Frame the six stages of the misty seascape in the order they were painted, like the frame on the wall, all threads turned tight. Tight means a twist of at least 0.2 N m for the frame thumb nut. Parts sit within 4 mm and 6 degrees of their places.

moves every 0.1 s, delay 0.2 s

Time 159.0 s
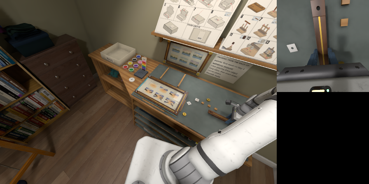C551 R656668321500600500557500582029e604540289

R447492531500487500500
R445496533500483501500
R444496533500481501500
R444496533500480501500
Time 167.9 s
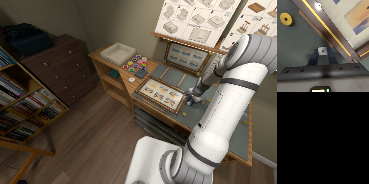C551 R603673359501600500470500595027e578538312

R498464511500497500500
R496470521499482500500
R495482529499467500500
R495495533500462500500
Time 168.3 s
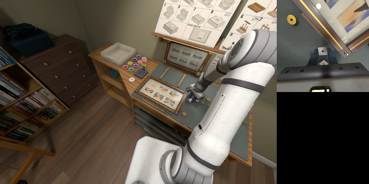C551 R603662362501600500469500595027e574533307

R496501530500465500500
R496503522500476500500
R497502515500487500500
R499501508501494500500
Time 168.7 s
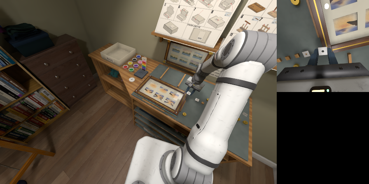C551 R601658375501600499426501567027e573536312

hold
hold
hold
R500502499
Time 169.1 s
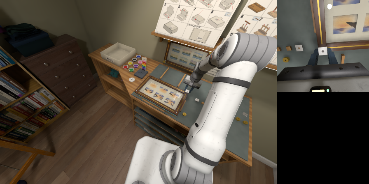C551 R600658379501600500418501557027e573538315

R500504499
R500505499
R500506500
R500508500
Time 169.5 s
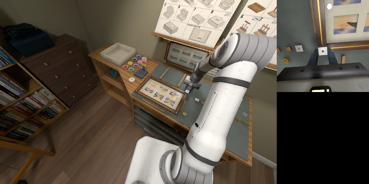C551 R600659379501600500418500557027e573539315

R500509500
R500506500
hold
hold
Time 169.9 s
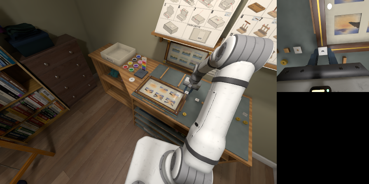C551 R600663378501600500418500557027e574540317

R500500500499501500510
R500499500499501500507
R500499500500500500500
hold
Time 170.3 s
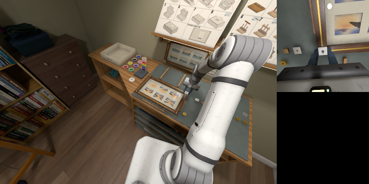C551 R600663379501600500418501558030e574541317

R500499499
R500492500
R502486498500500500507
R515487490
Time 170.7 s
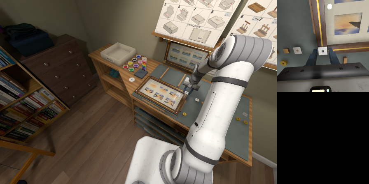C551 R600663379501600500418501558034e574540317

R530494481
R539505476
R539513475
R530513480
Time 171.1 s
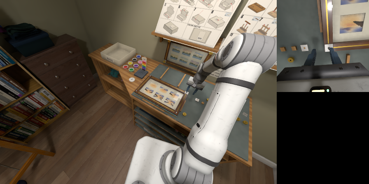C551 R607658374501600500418501558041e576538313

R519509488
R508504495
R502501498
hold
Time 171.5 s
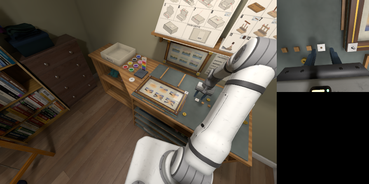C551 R620663366500600500418500558041e584540311

hold
R500507500
R500514501
R500516501
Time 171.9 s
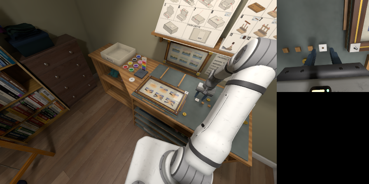C551 R621664365501600500418501558041e584540311

R500513500
R500507499
hold
hold
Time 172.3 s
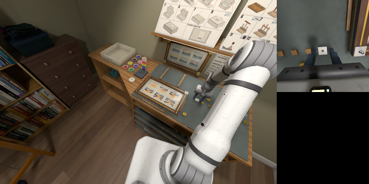C551 R621670366500600499418501558041e586543313

R500500500500500501477
hold
R500500500500500500500
hold
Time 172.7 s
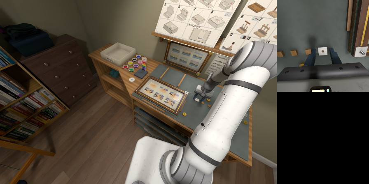C551 R621671366500600499418500558041e586544314

hold
hold
hold
hold
R500491500
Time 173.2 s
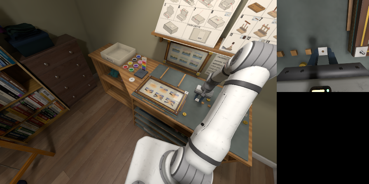C551 R621671366500600499418500558027e586544314

R497483498
R485477490
R471475482
R459480475
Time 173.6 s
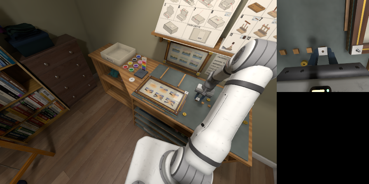C551 R619666365500600500418500558027e585541312

R452489470
R450493469
R449492469
R449492469
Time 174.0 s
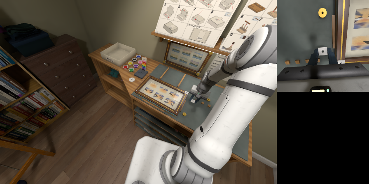C551 R601659354500600500418501558027e574530302

R450493469
R452494470
R456497473
R472505482
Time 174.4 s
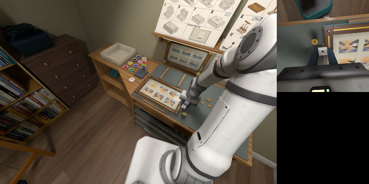C551 R579656340501600500418501558027e562522292

R488512493
R497510499
hold
hold
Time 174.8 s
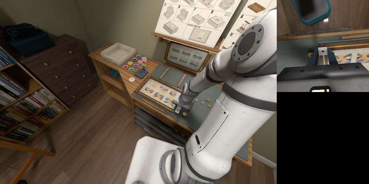C551 R568659334500600499418500558027e556519288

hold
hold
hold
R500503500
